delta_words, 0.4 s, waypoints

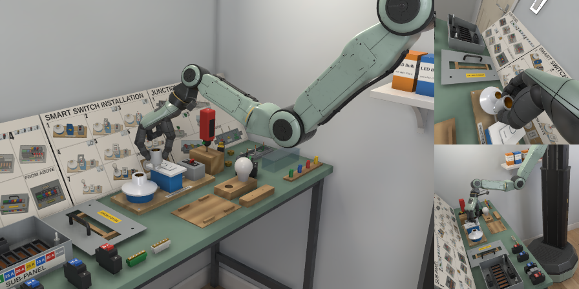R -173 560 1397, 2 100 0, -100 2 -1, 29, tips 20 32 148, 31 81 149, 8 80 149, -13 51 67. Base. Camera 1518, 1 35 94, 100 -2 0

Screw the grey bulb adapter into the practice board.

R left 52 down 5 near 13 ccw 3 tipleft 1 close 15t502522493i498489497m500490496r500500500
